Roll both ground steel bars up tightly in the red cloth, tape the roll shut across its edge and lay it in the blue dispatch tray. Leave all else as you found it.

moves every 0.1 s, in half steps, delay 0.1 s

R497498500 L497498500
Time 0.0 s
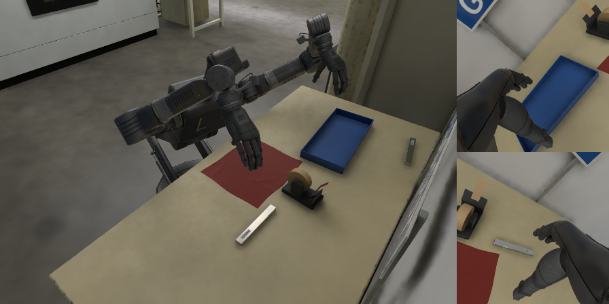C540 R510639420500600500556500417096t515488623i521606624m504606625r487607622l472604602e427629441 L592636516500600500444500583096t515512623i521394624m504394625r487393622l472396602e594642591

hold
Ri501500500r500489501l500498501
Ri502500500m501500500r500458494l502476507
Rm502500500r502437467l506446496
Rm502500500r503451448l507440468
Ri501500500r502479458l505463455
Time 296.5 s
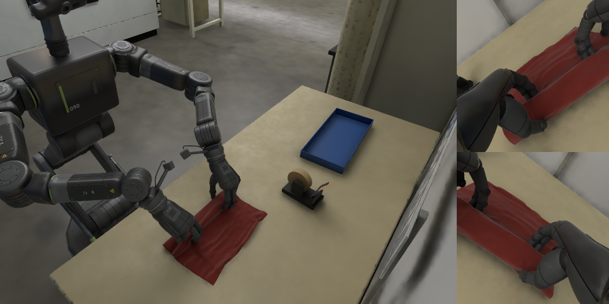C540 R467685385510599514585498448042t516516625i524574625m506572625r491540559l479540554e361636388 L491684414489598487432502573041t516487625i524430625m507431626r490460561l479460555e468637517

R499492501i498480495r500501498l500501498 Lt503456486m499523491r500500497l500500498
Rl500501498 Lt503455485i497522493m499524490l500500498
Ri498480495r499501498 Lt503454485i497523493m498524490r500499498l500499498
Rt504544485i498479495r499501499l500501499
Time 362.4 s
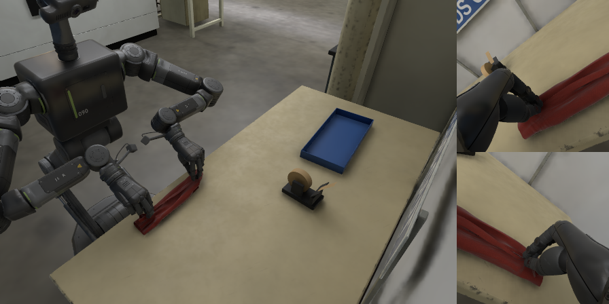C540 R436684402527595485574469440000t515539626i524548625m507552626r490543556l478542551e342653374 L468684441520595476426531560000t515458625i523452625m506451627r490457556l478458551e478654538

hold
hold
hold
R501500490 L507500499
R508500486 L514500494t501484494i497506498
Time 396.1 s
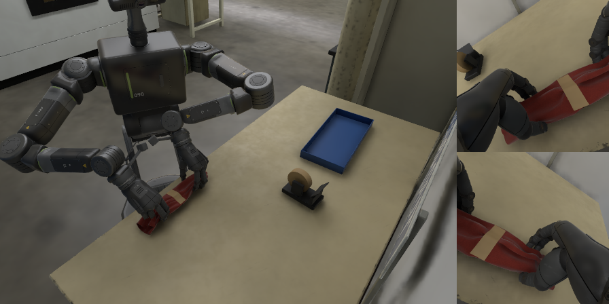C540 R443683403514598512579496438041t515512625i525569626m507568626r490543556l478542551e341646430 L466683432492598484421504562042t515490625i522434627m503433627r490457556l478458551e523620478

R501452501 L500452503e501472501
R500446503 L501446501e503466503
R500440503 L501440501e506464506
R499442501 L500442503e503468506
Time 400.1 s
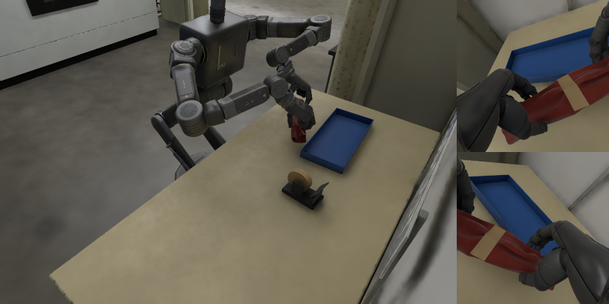C540 R567667494506598517599496485041t515512625i525569626m507568626r490543556l478542551e467639466 L573667531501598482401504515042t514490625i522434627m503433627r490457556l478458551e600610601

L500494506
L500494503500500500500
L499496501
L499496501
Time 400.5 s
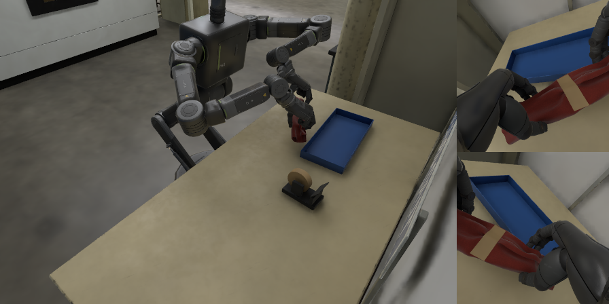C540 R567667495506598517599496485041t515512625i525569626m507568626r490543556l478542551e467639466 L573667532501598482401504516042t514490625i522434627m503433627r490457556l478458551e600610601

hold
hold
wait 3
R501480501500500500500 L504480501
R508466500500504500500 L514466500500504500500
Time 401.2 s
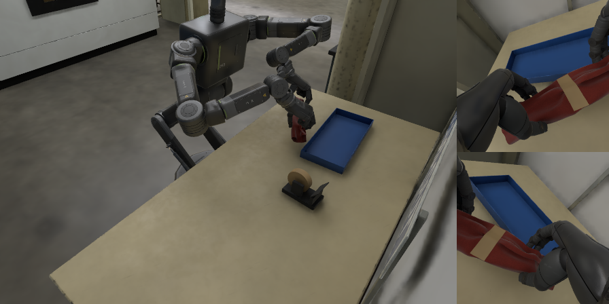C540 R567667494506598517599496485041t515512625i525569626m507568626r490543556l478542551e467639466 L573667532501598483401504516042t514490625i522434627m503433627r490457556l478458551e600609601

R530464496500512500500 L547464493500512500500
R551476491500520500500 L579476486499520501500
R568488488500524500500 L605488480499526501500e517500571
R573492488499528499500 L612492478499528501500e514502568
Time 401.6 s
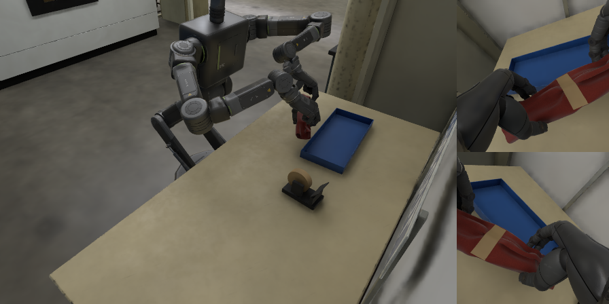C540 R574662493508598517597496475041t515512625i525569626m507568626r490543556l478542551e476637468 L583662529499598483403504525042t515491625i522434627m503434627r490457556l478458551e603608612

R572494490499528499500 L610494477500528500500e512508557
R571494488499528499500 L609494476499528499500e507510541
R571494488499528499500 L606494473499528499500e504512527
R569498490499528499500 L605496474497526500500e503512514
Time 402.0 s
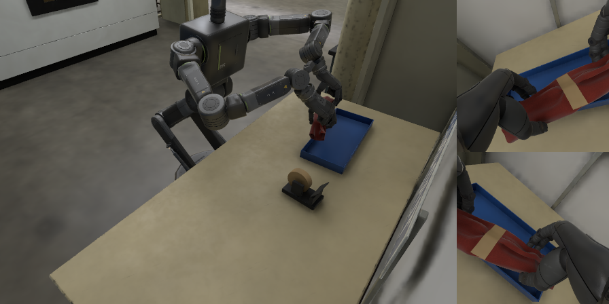C540 R589662490511598515590497457041t515512625i525569626m507568626r490543556l478542551e490635473 L606662524496599483410503544042t515491625i522434627m503434627r490457556l478458551e605609621

R562514491499524499500 L592514476499524501500e503522503
R549534493499520499500 L573534480500520500500e501526493
R528540494499512499500 L544540487499512499500e500526492
R508536497 L517534494e500520492
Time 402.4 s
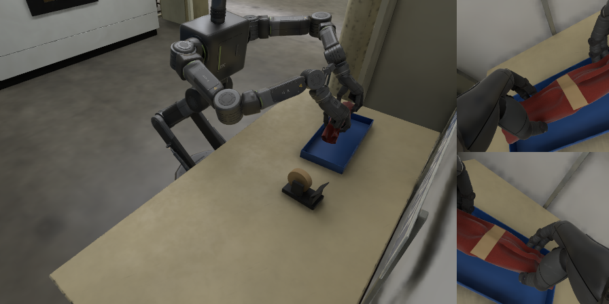C540 R602666488513598512582496443041t515512625i525569626m507568626r490543556l478542551e499636479 L623667519493598484418503558042t515491625i522434627m503434627r490457556l478458551e605614621

R496520499 L497520500e500512494
R494506500
hold
hold
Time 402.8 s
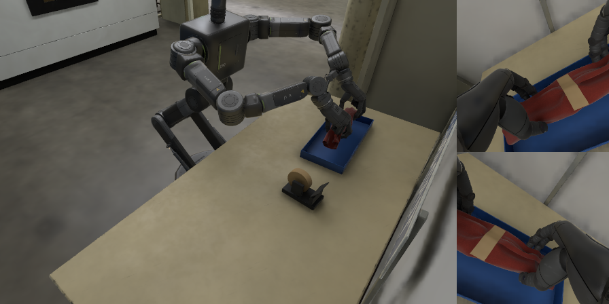C540 R603671488513598512582496442041t515512625i525569626m507568626r490543556l478542551e499637479 L624671519493598483419504558042t515491625i522434627m503434627r490457556l478458551e605615621

hold
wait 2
R493494499 L496492499
L494490497
R494494497
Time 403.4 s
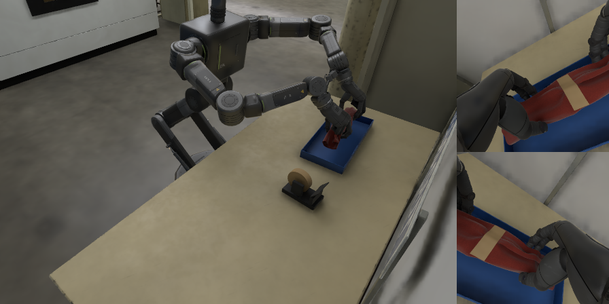C540 R602671488513598512582496443041t515512625i525569626m507568626r490543556l478542551e498638479 L624671519493598483419504558042t515491625i522434627m503434627r490457556l478458551e605615620

hold
hold
hold
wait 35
R496510501 L499508501
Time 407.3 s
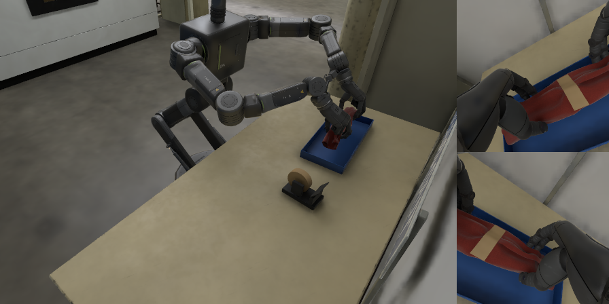C540 R602671488513598512582496443041t515512625i525569626m507568626r490543556l478542551e498638479 L624671518493598483419504558042t515491625i522434627m503434627r490457556l478458551e605615620

R496526501500502500500 L499526501
R496546501 L499546501501502501500
R497554503 L500554503
R497550503 L499548501
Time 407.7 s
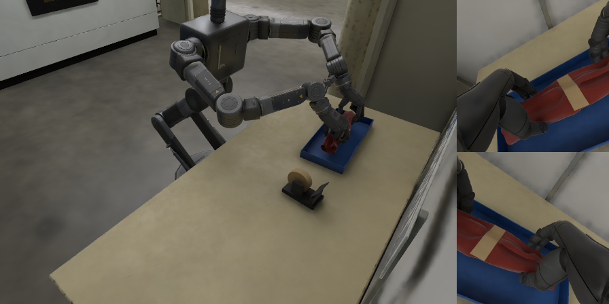C540 R602679488513598512581496442041t515512625i525569626m507568626r490543556l478542551e498642480 L624679518492598484420503559042t515491625i522434627m503434627r490457556l478458551e605620620

R496540501t503544488i496477493 L499540501499500499500t503453487i498523492m502523490
R496526501t502533494i497486497m499490496r500499502l500500501 L497526500t502463493i499513496m502511495r500501502l500501501
R496520501t501507500i499509500m500511500r500499504l501498505 L496520501t500490500i501489500m502488499r501504504l501501503e499506493
R497508500t500487500i501525499m500525500r501497507 L497506500t500510500i501477500m501474499r500502508l501503506
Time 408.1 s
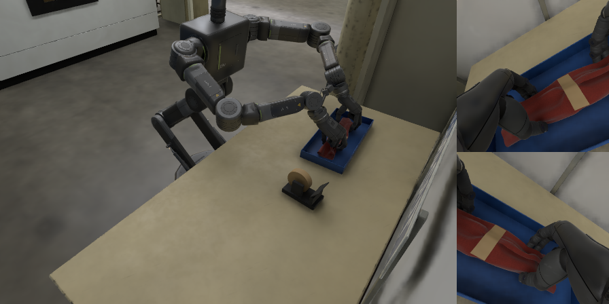C540 R602687488513598512581496442043t515514625i524573627m506572626r490542558l478541553e497646481 L624687518493598483419504559043t515487625i523430627m505429627r490459558l478459552e605623619

Rt500481499i500525498m500523499r500498507l501498506 Lt500516499i500476499m501474498r500501507l501502507
R497500500500502500500m500518499 Lt500517499i500479498m501481499
Rt500493499i499505499m500507499r500500502l500500502 Lt500507499i500491498m500493499r500500502l500500502
Rt500499500r500500502l500500501 Lm500499500r500500501l500500501
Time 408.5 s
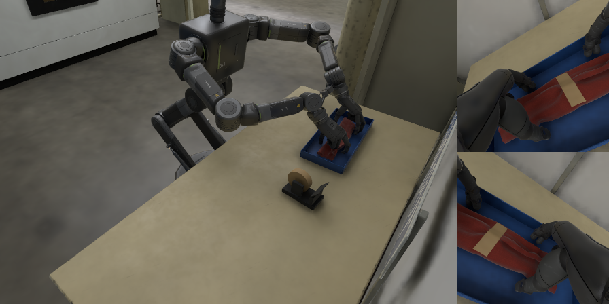C540 R602687488514598512581496441085t515497624i524597625m506596626r490540565l479539559e497646481 L624687518493598483420504559085t515503624i524403625m506403625r490460565l479461559e605623619

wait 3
R497496500 L499496501
hold
hold
L497496500
R497496500
R497494500 L497494500
R497482500 L497480500
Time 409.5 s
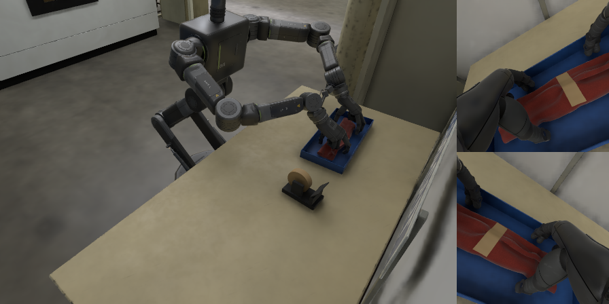C540 R602687488513598512581496441085t515497625i524597625m506597625r490540566l479539559e497646481 L624687518493598483419504559084t515503624i524403625m506404625r490460566l479461559e605623619

R497464500e504480493 L497464500
R496442501e504468490 L497444503
R493428501e504464487 L496430507
R483420503 L494418514
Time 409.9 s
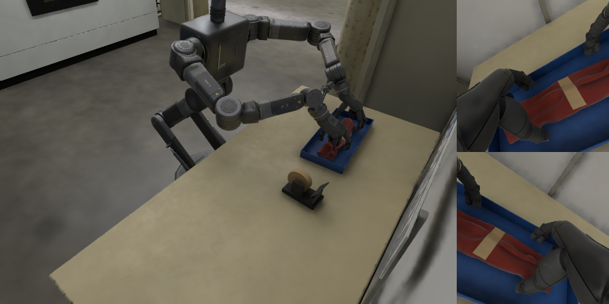C540 R602679488514598512581496441085t515497625i523597625m506597625r490540566l479539559e497641479 L624680519493598483420504559084t515503624i524403625m506404625r490460566l479461559e605618621

R470420504 L489420528
R449420506 L486420548
R431422505 L480422565e499464564
R424432506 L479430572e495462571
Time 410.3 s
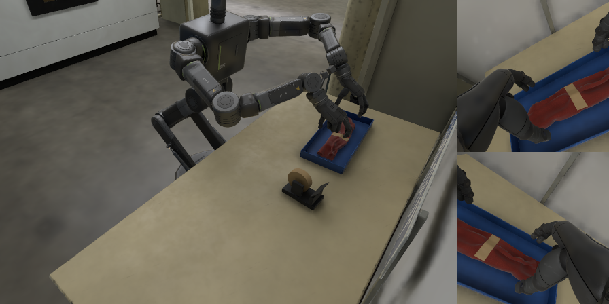C540 R595664489514598511581495441085t515497625i523597625m506597625r490540566l479539559e492635474 L622664526493598483419504559084t515503624i524403625m506404625r490460566l479461559e605612630

R428438505 L479438569e493474564
R442454504 L483454554e493482550
R460470503 L487470535
R480482500 L494484517
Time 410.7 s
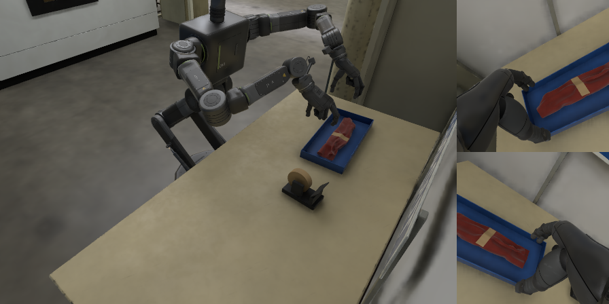C540 R582653490514598511581495441085t515497625i523597625m506597625r490540566l479539559e485632470 L619653538493598483419504559084t515503624i524403625m506404625r490460566l479461559e604607641

L497492506
hold
hold
hold
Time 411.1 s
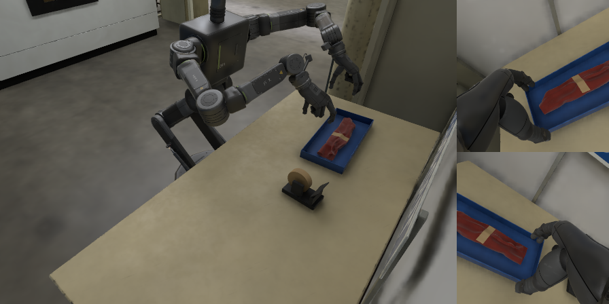C540 R580652490514598512581496441085t515497625i523597625m506597625r490540566l479539559e484631470 L619652539493598483420504559084t515503624i524403625m506404625r490460566l479461559e604607642

hold
hold
R499498501
hold
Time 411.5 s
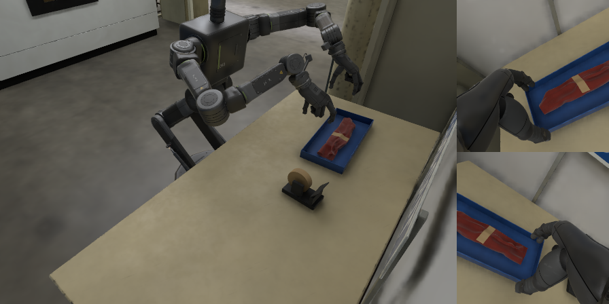C540 R580652490513598512581496441085t515497625i523597625m506597625r490540566l479539559e484631470 L618652539493598483420504559084t515503624i524403625m506404625r490460566l479461559e604607642

R499498501
hold
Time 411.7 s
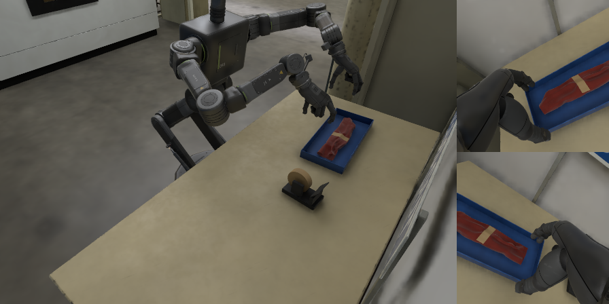C540 R581652490513598512581496441085t515497625i523597625m506597625r490540566l479539559e484631470 L618652539493598483420504559084t515503624i524403625m506404625r490460566l479461559e604607642

hold
hold
hold
hold
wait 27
done
